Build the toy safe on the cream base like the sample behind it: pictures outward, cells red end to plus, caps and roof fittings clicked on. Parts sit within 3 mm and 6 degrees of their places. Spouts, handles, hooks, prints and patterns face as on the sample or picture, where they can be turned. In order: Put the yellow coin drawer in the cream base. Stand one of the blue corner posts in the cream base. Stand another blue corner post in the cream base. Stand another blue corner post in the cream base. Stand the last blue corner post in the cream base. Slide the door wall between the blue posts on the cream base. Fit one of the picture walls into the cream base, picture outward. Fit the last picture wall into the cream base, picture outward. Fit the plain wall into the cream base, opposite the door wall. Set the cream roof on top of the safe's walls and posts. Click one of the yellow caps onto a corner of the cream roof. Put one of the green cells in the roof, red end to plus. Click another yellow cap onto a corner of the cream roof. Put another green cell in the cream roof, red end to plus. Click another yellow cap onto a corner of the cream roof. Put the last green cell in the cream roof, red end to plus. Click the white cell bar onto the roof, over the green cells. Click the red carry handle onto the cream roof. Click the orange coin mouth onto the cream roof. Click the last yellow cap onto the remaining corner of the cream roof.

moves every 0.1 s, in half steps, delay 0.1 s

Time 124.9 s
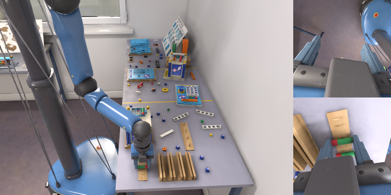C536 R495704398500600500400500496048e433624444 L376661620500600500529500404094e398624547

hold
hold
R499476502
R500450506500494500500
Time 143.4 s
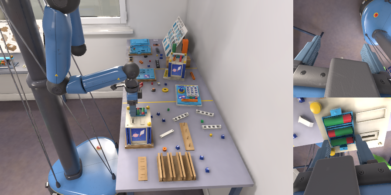C536 R483669454500600500504500400058e405621444 L376661620500600500529500404094e398624547

hold
hold
hold
hold
R500486500
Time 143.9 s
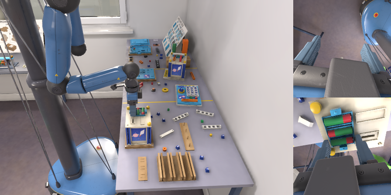C536 R483669455500600500504500400058e405621444 L376661621500600500529500404094e398624547

R500470500500504500472
R506468500500522500500
R515474499500540500500
R529478498500560500500
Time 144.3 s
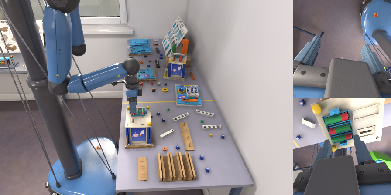C536 R484664455500600500492500400045e406621444 L376661621500600500529500404094e398624547

R542482497500576500500
R559492497500584500500
R570500497500586500500
R576508497500586500500
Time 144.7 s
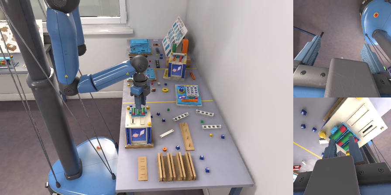C536 R497661454500600500433500426030e420624446 L376661620500600500529500404094e398624547

R580516498500586500500
R578526498501586498500
R574534496499586497500
R566544495500586500500
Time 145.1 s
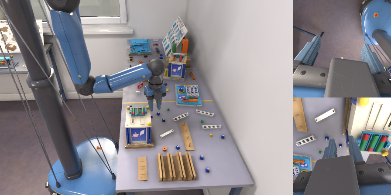C536 R514667453499600500401499483030e436624448 L376661621500600500529500404094e398624547

R555554495501586498500
R541564494499586497500
R528572494498586499500
R522572493501584498500
